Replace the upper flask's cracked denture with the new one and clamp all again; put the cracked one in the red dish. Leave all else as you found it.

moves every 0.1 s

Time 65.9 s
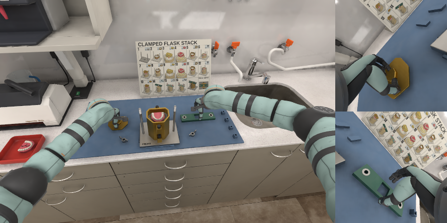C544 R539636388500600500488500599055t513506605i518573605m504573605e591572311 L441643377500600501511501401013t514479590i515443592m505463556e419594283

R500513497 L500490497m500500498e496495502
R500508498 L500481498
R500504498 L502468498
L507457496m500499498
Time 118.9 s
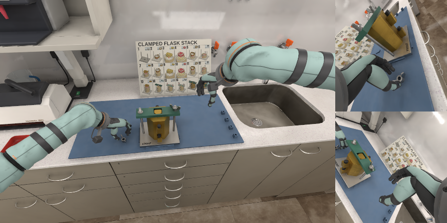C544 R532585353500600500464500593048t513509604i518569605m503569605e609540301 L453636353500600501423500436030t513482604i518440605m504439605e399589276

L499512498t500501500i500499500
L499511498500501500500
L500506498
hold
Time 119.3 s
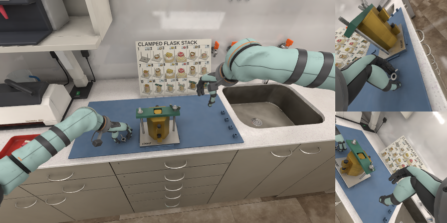C544 R532585353500600500464500593048t513509604i518569605m503569605e609540301 L453641352500600500419500441031t513482604i518439605m504439605e401591275

hold
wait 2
L499498500
hold
hold
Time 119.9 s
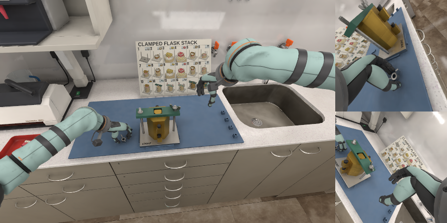C544 R532585353500600500464500593048t513509604i518569605m503569605e609540301 L453641352500600500419500441031t513482604i518439605m504439605e401591275

hold
Lt500494500i500505500m500505500
Lt500489500i500510500m500511500
Lt500488500i500511500m500512500
Lt500497500i500501500m500501500
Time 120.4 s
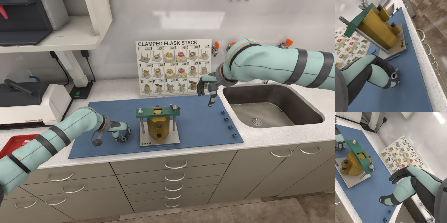C544 R532585353500600500464500593048t513509604i518569605m503569605e609540301 L453641352500600500419500441014t513474605i518447606m503449605e401591275

Lt501493498i499504499m500501499
Lt501487495i499507497m500501498
L500498499t501486495i499509497m500504498
L500497499i500511497m500504499
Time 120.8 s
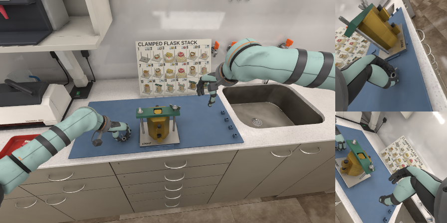C544 R532585353500600500464500593048t513509604i518569605m503569605e609540301 L453641352500600500419500441012t513471604i517446605m503448604e401591275

L500496499m500504499
L500495499t501491497i500510497m500503499
L500490499t501493498i499508497m500502499
L500483499
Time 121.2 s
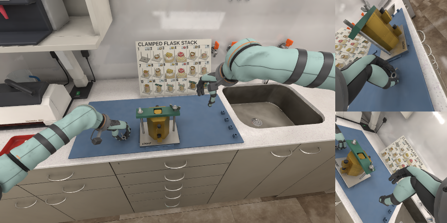C544 R532585353500600500464500593048t513509604i518569605m503569605e609540301 L453638352500600500419500441012t512472604i518447605m503449604e400590276

L502472499500499500500i499507498m500501500
L504461500500496500500
L507454501500494500500t502491497
L509450502500492500500t502489497i499509497
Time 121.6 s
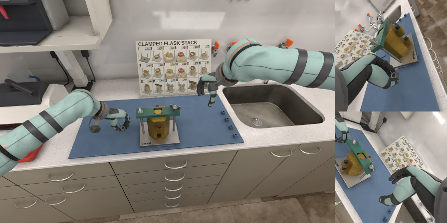C544 R532585353500600500464500593048t513509604i518569605m503569605e609540301 L456621353500600500424500436012t513472604i518447605m503449605e397582278

L511448503500491500500t502488496m501502499
L511448503500491500500i499510496m501503499
L512451503500490499500
L514456504500488499500t501488496
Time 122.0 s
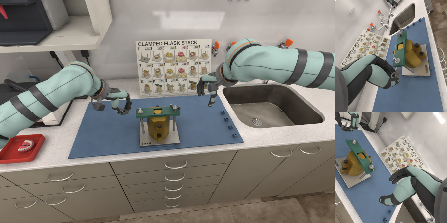C544 R532585353500600500464500593048t513509604i518569605m503569605e609540301 L461599355500600500435500424012t513472604i517447605m504449604e397569283

L517467505500486500500
L520481506500484500500t501490497i500509497m500501499
L521493506500483500500t500492498i500508498
L520500506500483500500i500507498
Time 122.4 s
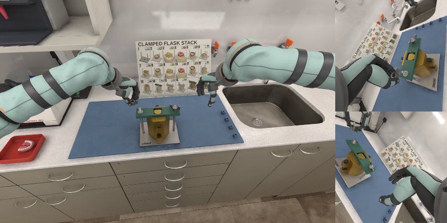C544 R532585353500600500464500593048t513509604i518569605m503569605e609540301 L470593358500600499455499411012t513472604i517447605m504449604e403562289

L516505505501487500500
L510510502501492500500t501489497i500508498
L504510499500496500500t501491497m500501500
Lt501492498i500507498
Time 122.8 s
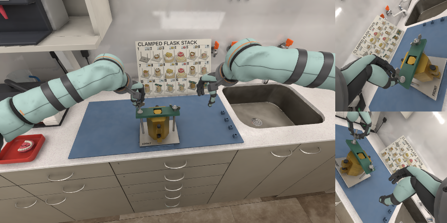C544 R532585353500600500464500593048t513509604i518569605m503569605e609540300 L474597360500600499465499406012t512472604i518447605m504449604e408562291

hold
hold
hold
L499501499502500498500
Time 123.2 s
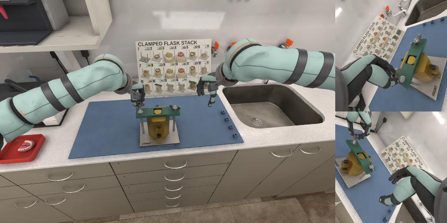C544 R532585353500600500464500593048t513509604i518569605m503569605e609540301 L474597360500600500465500406012t512473604i518447605m504449605e408562291

L498504499502500496500
L498504499
L499503499
hold
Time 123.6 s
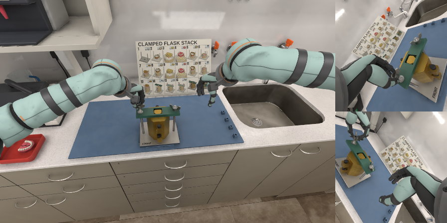C544 R532585353500600500464500593048t513509604i518569605m503569605e609540301 L474599360503600501465502406012t512473604i518447605m504449605e407565290

L500499498
hold
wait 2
L498500499
L498501499
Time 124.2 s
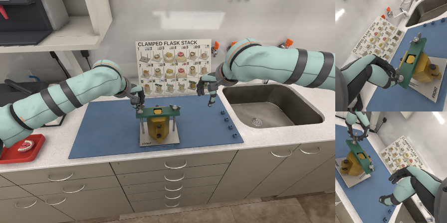C544 R532585353500600500464500593048t513509604i518569605m503569605e609540301 L474600360503600501465502406012t512473604i518447605m504449605e407565290

L499502498
L500503498
L500503498
L499503499
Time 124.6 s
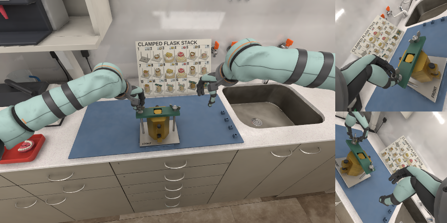C544 R532585353500600500464500593048t513509604i518569605m503569605e609540301 L474601360503600501465502406012t512473604i518447605m504449605e407566290

L499503499
L499503498
L500502498
hold
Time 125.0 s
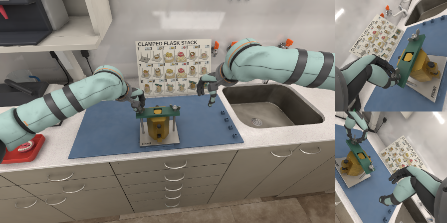C544 R532585353500600500464500593048t513509604i518569605m503569605e609540300 L474603360503600501465502406012t512472604i518447605m504449605e407568290

L499499499
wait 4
Lt501496499i500504499m500501500
L499498498t499500500i500500501m500500501
Lt500501500i500499500m500499500
